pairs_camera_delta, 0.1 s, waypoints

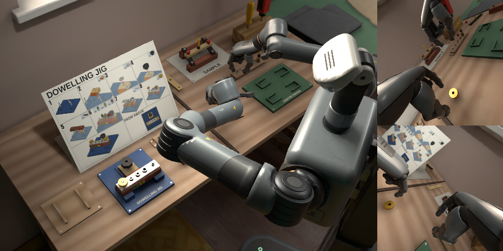R 190 -212 1628, -1 65 76, -91 -32 26, 14, tips 17 25 123, 25 67 125, 6 44 75, -13 40 67. L 106 -65 1573, -1 65 76, 21 75 -63, 27, tips 16 -17 123, 26 -76 125, 6 -44 75, -13 -40 66. Base. Camera 1226, 1 -65 -76

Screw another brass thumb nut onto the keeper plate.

R: position x=-1 y=+0 z=-1 rotation rx=-0.4 ry=-0.5 rz=-0.2 grip=-1 thumb thumb_x=+0 thumb_y=-1 thumb_z=+0 index index_x=+0 index_y=+0 index_z=+0 middle middle_x=+0 middle_y=+0 middle_z=+0 ring ring_x=+0 ring_y=+0 ring_z=+0 | L: position x=+16 y=-8 z=+19 rotation rx=+0.0 ry=+0.8 rz=+0.9 grip=-1 thumb thumb_x=+0 thumb_y=+0 thumb_z=+0 index index_x=+0 index_y=+0 index_z=+0 middle middle_x=+0 middle_y=+0 middle_z=+0 ring ring_x=+0 ring_y=+0 ring_z=+0 | base forward=+0 left=+0 turn_left=+0.0
